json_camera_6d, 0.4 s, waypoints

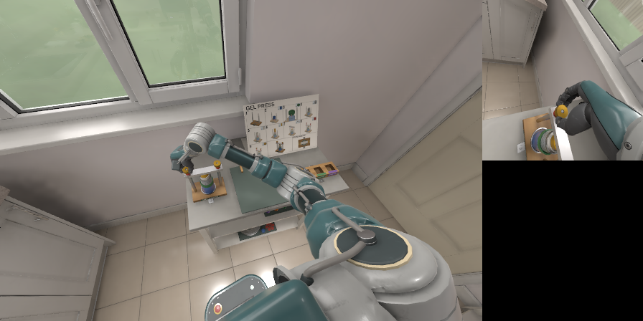R -218 38 663, 1 65 76, -90 -33 29, 20, tips 12 30 124, 25 63 125, 7 67 125, -10 41 60, -21 41 55. Base. Head -26 51. Camera 737, 0 -63 -78
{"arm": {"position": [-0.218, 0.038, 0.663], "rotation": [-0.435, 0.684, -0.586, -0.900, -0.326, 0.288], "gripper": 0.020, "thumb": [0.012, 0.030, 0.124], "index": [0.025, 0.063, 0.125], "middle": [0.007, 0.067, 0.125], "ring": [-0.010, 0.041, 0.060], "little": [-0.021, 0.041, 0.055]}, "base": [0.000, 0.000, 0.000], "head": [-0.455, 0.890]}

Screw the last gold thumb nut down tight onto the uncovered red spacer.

{"arm": {"position": [-0.218, 0.036, 0.665], "rotation": [-0.878, 0.371, -0.301, -0.478, -0.668, 0.571], "gripper": 0.004, "thumb": [0.022, 0.065, 0.108], "index": [0.022, 0.048, 0.119], "middle": [0.006, 0.047, 0.117], "ring": [-0.010, 0.042, 0.057], "little": [-0.021, 0.040, 0.052]}, "base": [0.000, 0.000, 0.001], "head": [-0.454, 0.890]}
